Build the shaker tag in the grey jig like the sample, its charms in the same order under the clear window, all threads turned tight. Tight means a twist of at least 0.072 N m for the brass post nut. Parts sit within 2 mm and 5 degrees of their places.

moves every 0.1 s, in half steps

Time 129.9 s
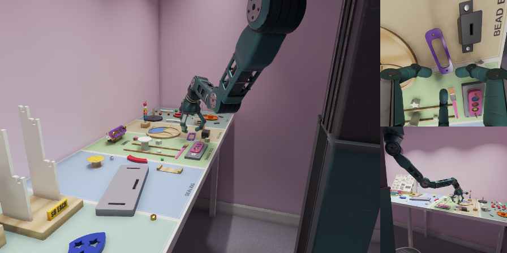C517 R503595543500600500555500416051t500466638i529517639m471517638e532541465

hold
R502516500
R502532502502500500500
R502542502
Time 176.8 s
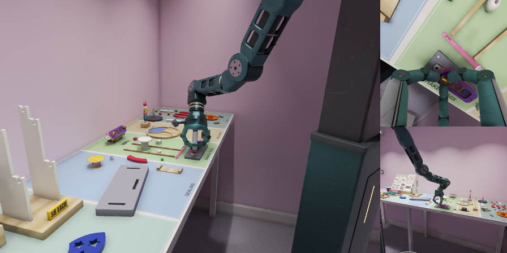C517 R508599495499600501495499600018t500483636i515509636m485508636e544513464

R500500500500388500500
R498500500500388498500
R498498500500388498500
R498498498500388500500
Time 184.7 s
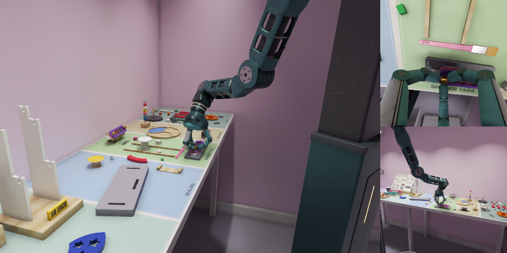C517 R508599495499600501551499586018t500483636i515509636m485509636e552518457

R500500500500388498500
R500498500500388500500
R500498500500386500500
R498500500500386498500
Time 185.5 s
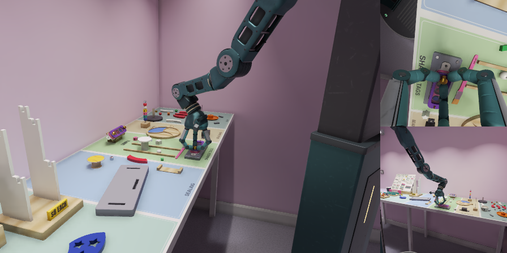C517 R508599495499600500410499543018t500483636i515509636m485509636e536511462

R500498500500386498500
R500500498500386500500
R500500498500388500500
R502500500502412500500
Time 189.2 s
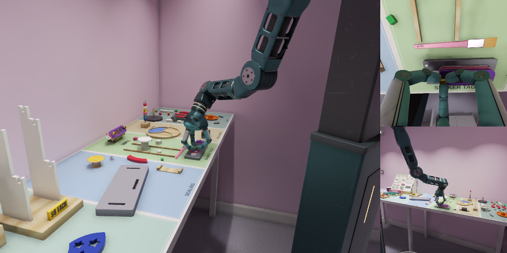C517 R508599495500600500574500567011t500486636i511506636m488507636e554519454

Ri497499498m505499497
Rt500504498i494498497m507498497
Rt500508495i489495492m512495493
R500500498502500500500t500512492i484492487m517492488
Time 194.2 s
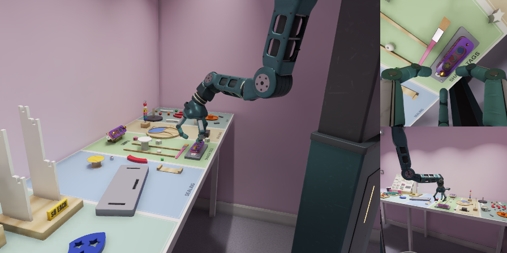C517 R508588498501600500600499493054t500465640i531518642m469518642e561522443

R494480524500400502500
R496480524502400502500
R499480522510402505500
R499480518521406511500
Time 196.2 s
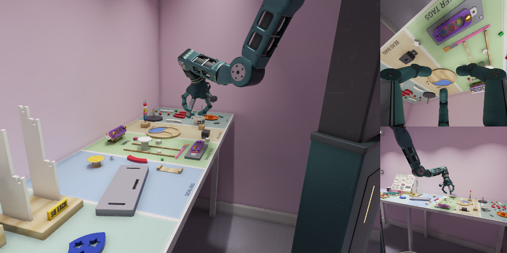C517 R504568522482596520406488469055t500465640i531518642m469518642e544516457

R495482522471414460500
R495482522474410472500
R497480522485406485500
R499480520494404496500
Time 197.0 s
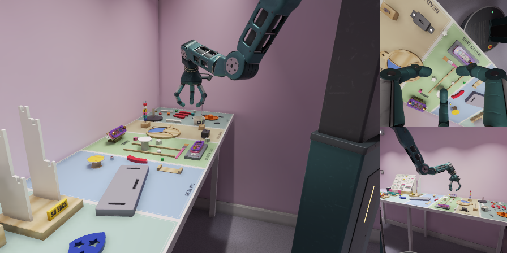C517 R503561529501600494494494400055t500465640i531518642m469518642e542513464

R500496504500480502500
hold
hold
R500500500500500500500
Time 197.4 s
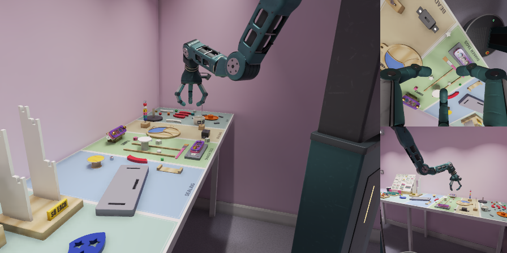C517 R503560530500600494504494400055t500465640i531518642m469518642e543513464

hold
hold
B500500496
B500500488
B500500479
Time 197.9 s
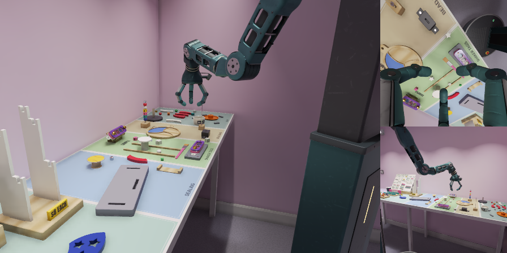C517 R505560531500600494502494400055t500465640i531518642m469518642e544513465

R502500500 B500500470
B500500462
B500500454
B500500448
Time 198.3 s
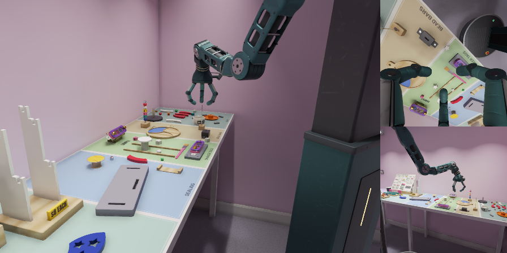C517 R518560539500600494492494401055t500465640i531518642m469518642e549513468

R502500500 B500500442
B500500436
B500500430
B500500426
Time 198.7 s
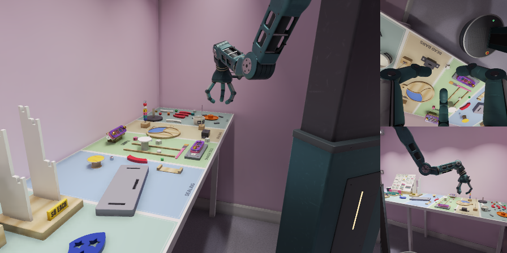C517 R542560548499600495473494404055t500465640i531518642m469518642e560513473

R502500500 B500500422
B500500419
B500500417
B500500416
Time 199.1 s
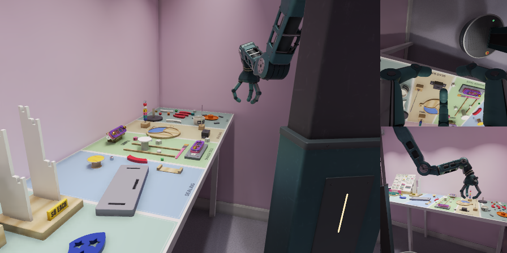C517 R574560554497600495451494413055t500465640i531518642m469518642e574513477

B500500416
B500500417
B500500418
B500500421
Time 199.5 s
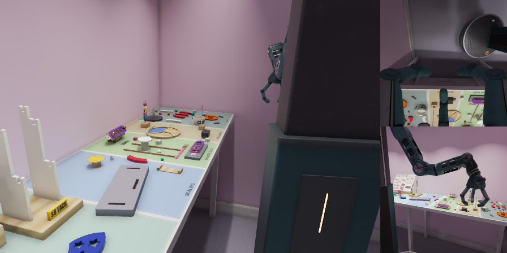C517 R609560551496600496431494428055t500465640i531518642m469518642e589513476

B500500424
B500500429
B500500434
B500500440
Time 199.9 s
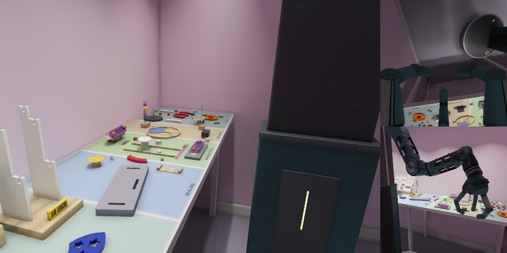C517 R637560542495600497417494444055t500465640i531518642m469518642e602513473

B500500446
B500500453
R498500502 B500500460
B500500468
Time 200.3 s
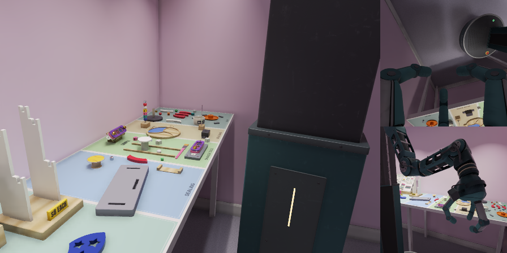C517 R654560532495600497410494457055t500465640i531518642m469518642e610513469

B500500477
B500500485
R498498502
B502500502
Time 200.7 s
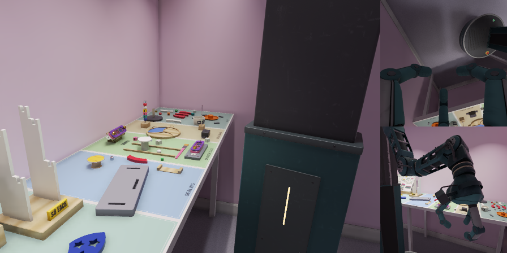C517 R660560529495600498408494461055t500465640i531518642m469518642e613513468

B507500510
B513500518
B518500525
R500504506 B523501532
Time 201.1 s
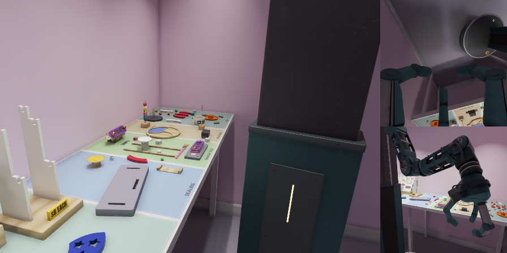C517 R657560536495600498410495457055t500465640i531518642m469518642e613513474

B528501539
B533501544
B537502549
B542502556
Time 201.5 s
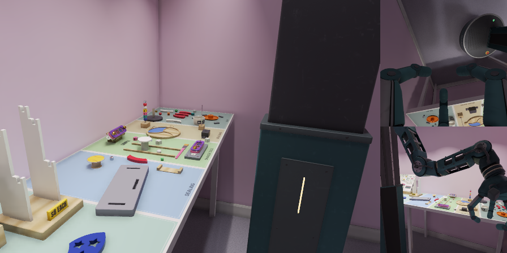C517 R647560557495600497416494446055t500465640i531518642m469518642e611513489

B546503561
B549503566
R498502504 B552504570
B555504573
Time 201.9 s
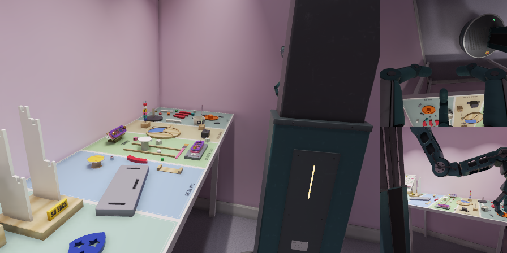C517 R627560587496600496428494431055t500465640i531518642m469518642e605513513

B558504577
B560505579
B561505582
B562505583
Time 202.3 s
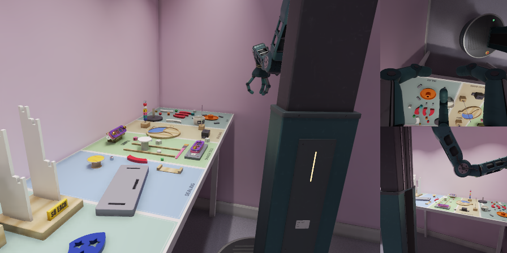C517 R595560616497600495447494415055t500465640i531518642m469518642e592513539

B563505583
B563505584
B563505584
B562505583
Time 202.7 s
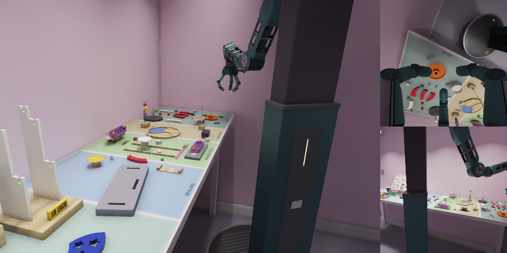C517 R555560638498600494470494405055t500465640i531518642m469518642e571513563

B561505581
B559505578
B557505576
B554505572
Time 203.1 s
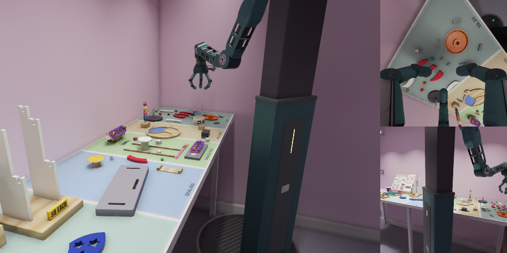C517 R513561649500600494494494400055t500465640i531518642m469518642e547513580

B551504567
B548504561
B544504558
R502498498 B540503553
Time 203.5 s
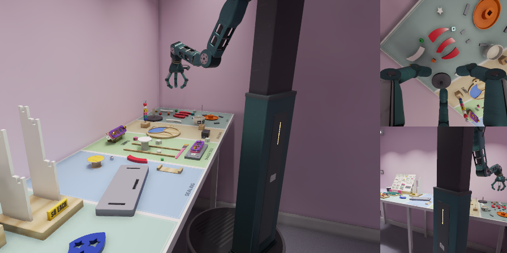C517 R477561650501600494514494401055t500465640i531518642m469518642e524513589

B536503544
B532502538
B526502531
B521501523
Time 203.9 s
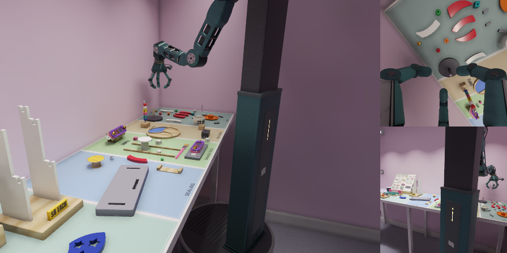C517 R454561647502600495527494404055t500465640i531518642m469518642e508513592

R504498500 B516501517
B511501512
R504498500 B505501506
hold
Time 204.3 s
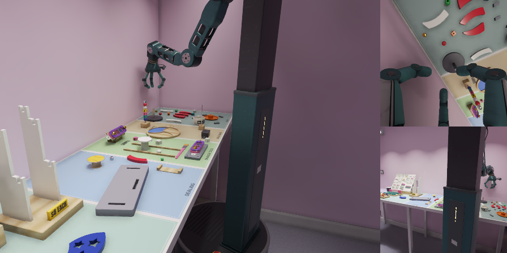C517 R446561646502600495530494405055t500465640i531518642m469518642e503513594

hold
hold
hold
hold
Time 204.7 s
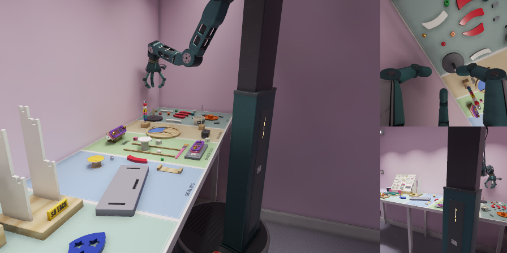C517 R447560646502600495530494405055t500465640i531518642m469518642e503513594

hold
hold
hold
B500500500
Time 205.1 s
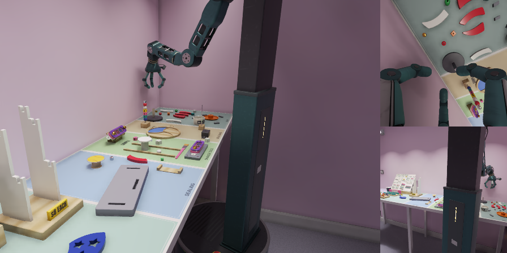C517 R446560646502600495531494405055t500465640i531518642m469518642e503513593

R500504500
R500516500e500516500
R500530500e500532500
R500542500e500542500
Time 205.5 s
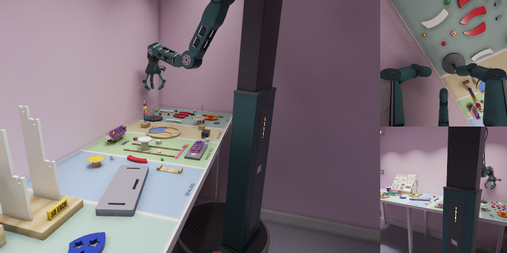C517 R447564646502600495531494405055t500465640i531518642m469518642e503516593

R500552500e500542500
R500550500e500542500
R500546500e500542500
R500540500e500542500
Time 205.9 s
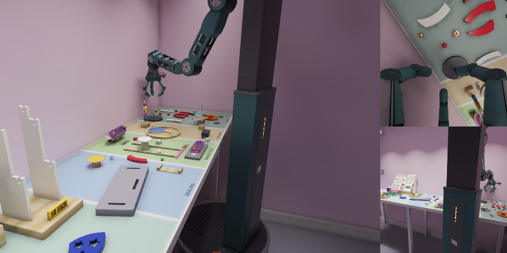C517 R447574646502600495531494405055t500465640i531518642m469518642e503525593

R500538500e500542500
R500540500e500542500
R500542500e500542500
R500540500e500542500
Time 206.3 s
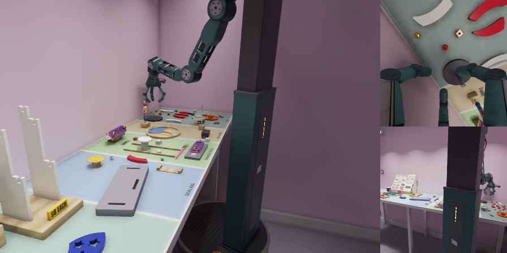C517 R447583646502600495531494405055t500465640i531518642m469518642e503534593

R500540500e500542500
R500532500e498542500
R500520500e498532502
hold
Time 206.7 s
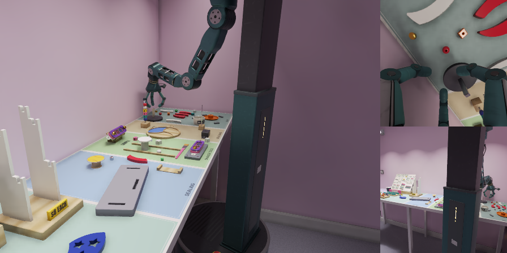C517 R447590646502600495531494405055t500465640i531518642m469518642e503543593

hold
hold
hold
hold
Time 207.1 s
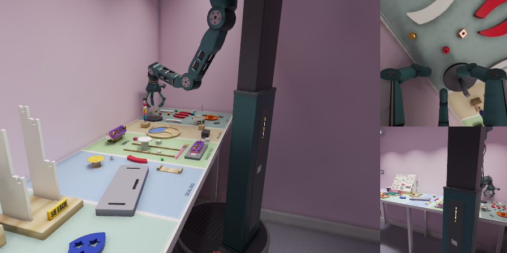C517 R447590646502600495531494405055t500465640i531518642m469518642e503543593

R499504512
R496506528500502500500
R495508552500504500500
R494512568500506500500
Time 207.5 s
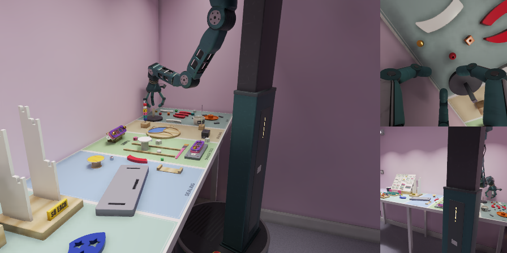C517 R446591654502600495529494404055t500465640i531518642m469518642e501541597

R494512570
R492510560500504500500
R495508542
R492502530502502502500
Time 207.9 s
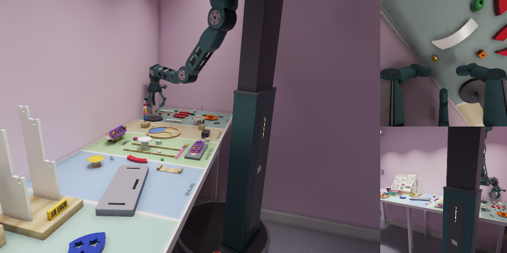C517 R446594664501600495527495404055t500465640i531518642m469518642e498536605

R491502519
hold
R492500507496502496500
hold
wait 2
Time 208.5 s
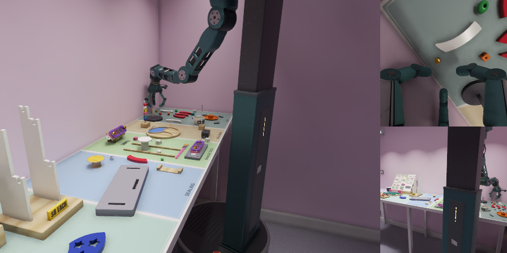C517 R446594666499600497527497404055t500465640i531518642m469518642e498536605

R493514512493502492500
R495528518493502490500
R493542518493502490500
R491550513
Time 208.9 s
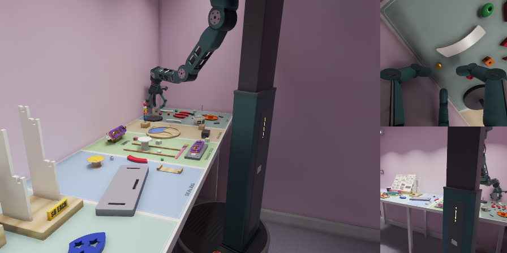C517 R447598668500600496526496403055t500465640i531518642m469518642e497534608

R490542505493500490500
R490530499
hold
R490512497
